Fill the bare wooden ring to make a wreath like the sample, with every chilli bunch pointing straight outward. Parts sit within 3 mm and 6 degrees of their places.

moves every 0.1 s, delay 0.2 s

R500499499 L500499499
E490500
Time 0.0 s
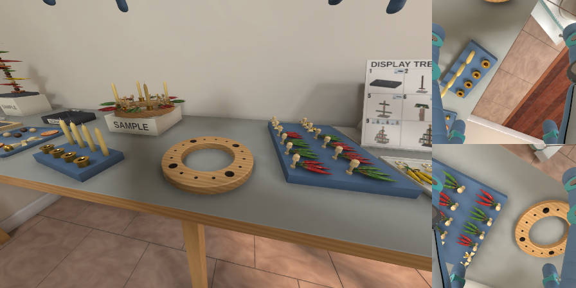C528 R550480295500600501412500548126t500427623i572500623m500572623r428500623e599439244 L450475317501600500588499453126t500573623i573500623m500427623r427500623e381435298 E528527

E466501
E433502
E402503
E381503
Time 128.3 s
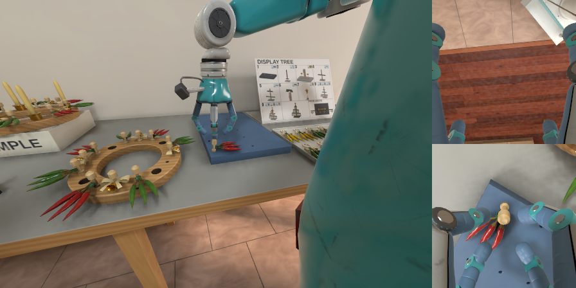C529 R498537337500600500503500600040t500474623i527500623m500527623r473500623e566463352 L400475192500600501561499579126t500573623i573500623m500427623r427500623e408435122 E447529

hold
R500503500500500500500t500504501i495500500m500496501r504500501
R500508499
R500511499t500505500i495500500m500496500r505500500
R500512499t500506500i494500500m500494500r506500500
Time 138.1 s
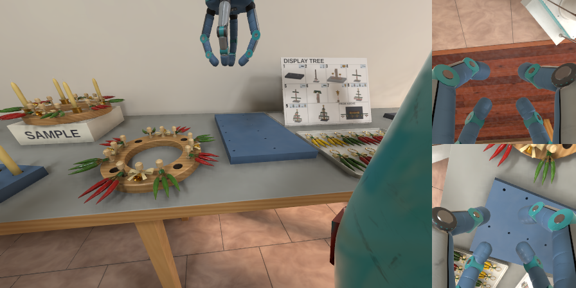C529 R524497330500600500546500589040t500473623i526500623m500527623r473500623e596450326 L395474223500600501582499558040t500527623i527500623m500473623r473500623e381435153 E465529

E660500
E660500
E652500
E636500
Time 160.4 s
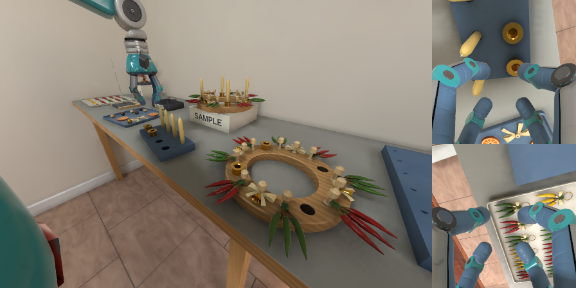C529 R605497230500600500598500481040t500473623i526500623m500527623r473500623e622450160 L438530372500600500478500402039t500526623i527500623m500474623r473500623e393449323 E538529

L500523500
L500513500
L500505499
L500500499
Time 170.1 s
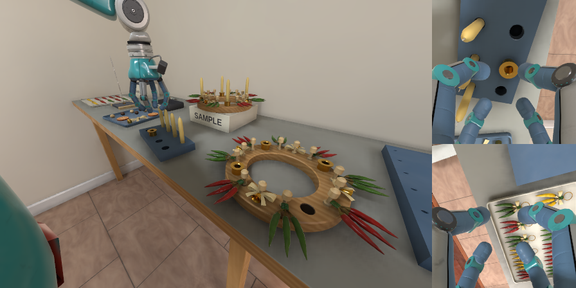C529 R605496230500600500598500481040t500473623i526500623m500527623r473500623e622450160 L446533362501600500512500401040t500527623i527500623m500473623r473500623e394449323 E538529

L500515501
L500508499
hold
hold
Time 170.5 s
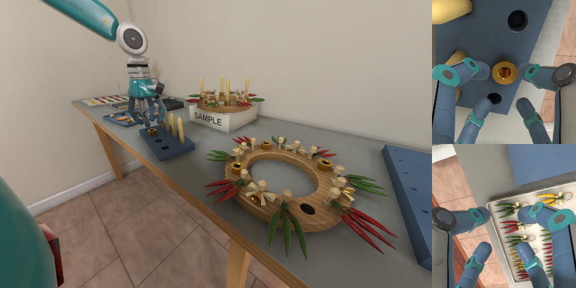C529 R605496230500600500598500481040t500473623i526500623m500527623r473500623e621450160 L445541362500600500514500401040t500527623i527500623m500473623r473500623e396449325 E538529

hold
L499505499
L499511499
L499513499
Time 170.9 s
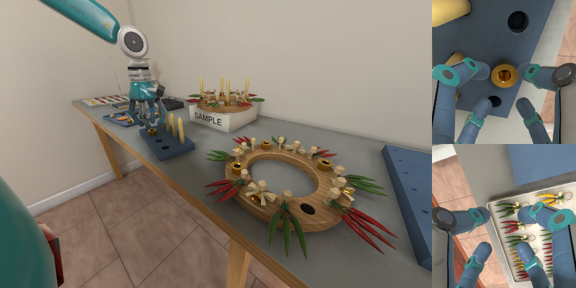C529 R605496230500600500598500481040t500473623i526500623m500527623r473500623e621450160 L445542362500600500514500401040t500527623i527500623m500473623r473500623e397449326 E538529

L500512499t500497500i496500500m500503500r504500500
L500509500t500496500i495500500m500504500r505500500
L500506500r505500500
Lt500496500i495500500m500504500r505500500
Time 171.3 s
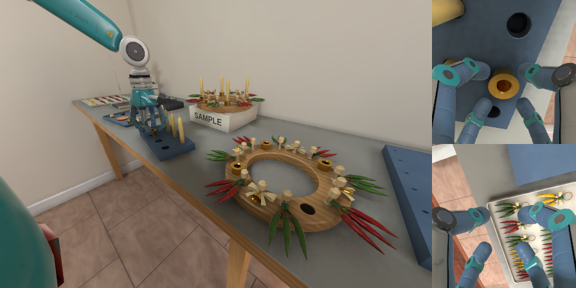C529 R605496230500600500598500481040t500473623i526500623m500527623r473500623e621450160 L445548362500600500514500401036t500524623i524500623m500475623r476500623e399451328 E538529

Lt500496500i495500500m500504500r505500500
Li495500500m500504500r505500500
Lt500496501i495500500m500504501r505500500
Lt500496501i495500500m500504501r505500500
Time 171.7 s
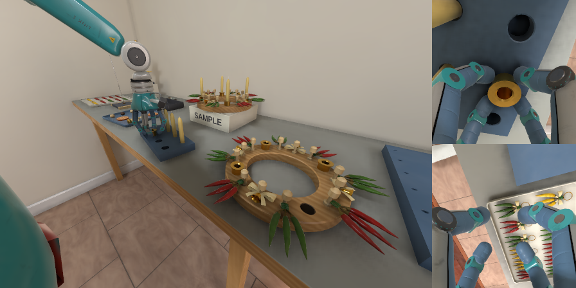C529 R605496230500600500598500481040t500473623i526500623m500527623r473500623e622450160 L445549362500600500514500401028t500520623i520500623m500479623r480500623e399451328 E538529

Lt500495500i499500500m500505500r503500500
Lt500500499m500506499r500500499
Lt500499499i497500499m500502499r503500499
L499496500t500493497i490500496m500508497r510500496
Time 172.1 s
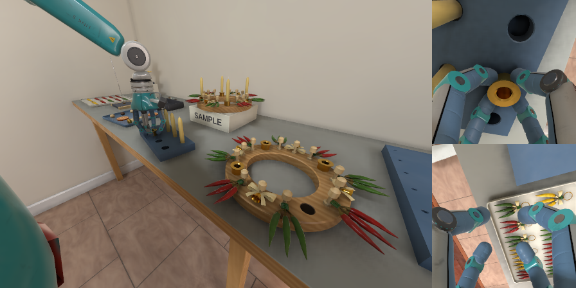C529 R605496230500600500598500481040t500473623i526500623m500527623r473500623e621450160 L445549362500600500513500401021t500518624i518500624m500483624r483500624e399451328 E538529

L499477499t500487495i483500492m500514493r516500493
L501457498t500485493i480500489m500519490r520500489
L509453491501498499500i480500489
L520458483500496500500
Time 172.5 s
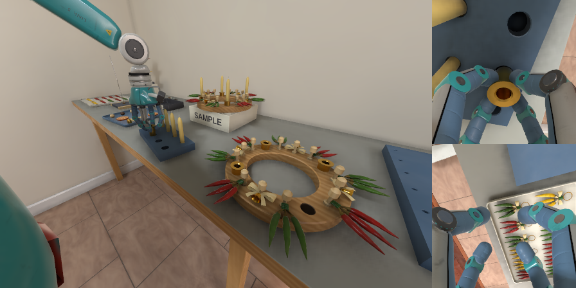C529 R605496230500600500598500481040t500473623i526500623m500527623r473500623e622450160 L446537361500600500514500401018t500516623i516500623m500484623r484500623e396449325 E538529

L532467475500493501500m500518490
L541475468500491501500e516488508
L545479465500490500500e523486511
L545481464500490500500
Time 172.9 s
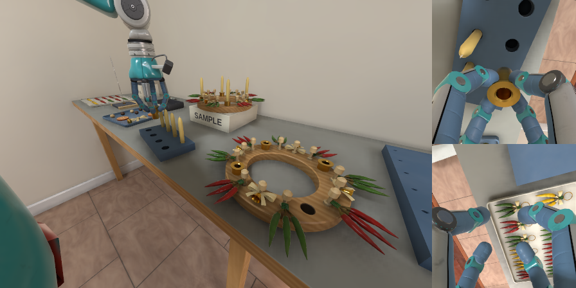C529 R606496230500600500598500481040t500473623i526500623m500527623r473500623e621450160 L461524349500600500525500403018t500516623i516500623m500484623r485500623e397445324 E538529

L546491463500490500500
L547501462500489500500
L548508462500489500500e553491518
L548510462500489500500e559492515
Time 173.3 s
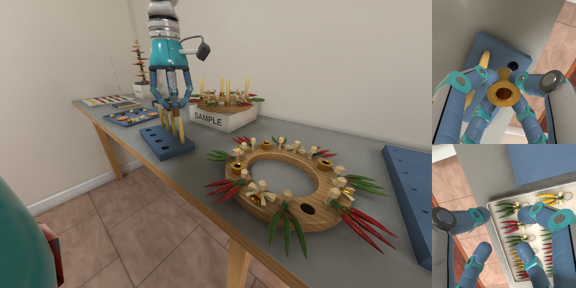C529 R605496230500600500598500481040t500473623i526500623m500527623r473500623e622450160 L481522333499600500540501408018t500516623i516500623m500484623r485500623e413440331 E538529

L547510462501489500500e562495511
L547510462501489500500e563500507
L547509463500489500500e564501501
L548509462500489500500e565502495
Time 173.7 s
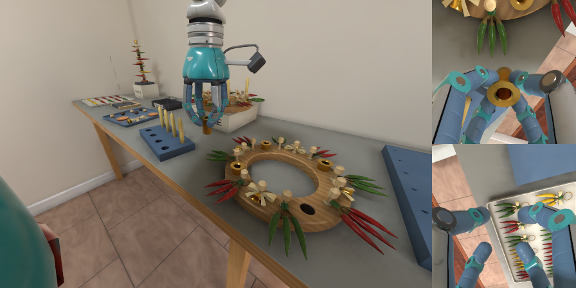C529 R605496230500600500598500481040t500473623i526500623m500527623r473500623e621450160 L500527319499600501552502414018t500516623i516500623m500484623r485500623e440438336 E538529

L548507462500489499500e562505490
L547507462500490499500e559506485
L545508463500490500500
L542509466501490500500
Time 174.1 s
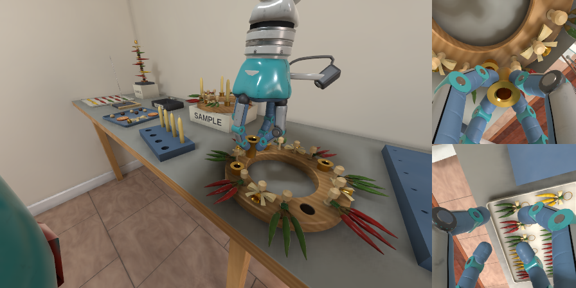C529 R605496230500600500598500481040t500473623i526500623m500527623r473500623e621450160 L523531300498600500566502425018t500516623i516500623m500484623r485500623e467440331 E538529

L534513472501492500500
L525516480500495499500
L513516489
L504513496500499499500
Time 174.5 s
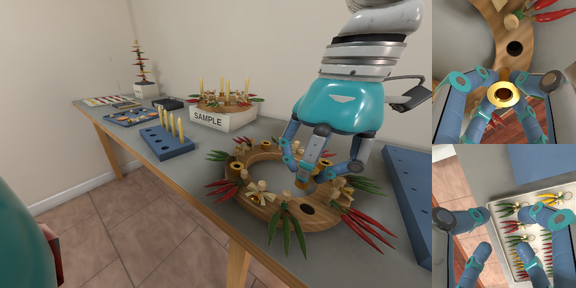C529 R605496230500600500598500481040t500473623i526500623m500527623r473500623e621450160 L537538289498600501574502432018t500516623i516500623m500484623r485500623e486446323 E538529

L500507499
hold
L499499500
hold
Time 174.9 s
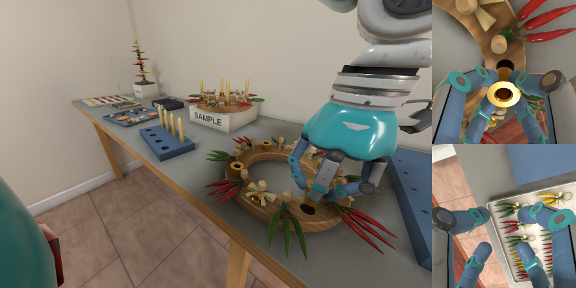C529 R605496230500600500598500481040t500473623i526500623m500527623r473500623e621450160 L537541289498600501574502433018t500516623i516500623m500484623r485500623e488448322 E538529

L499499500
L500502499500500501500
L500506498
L500507498
L499507499
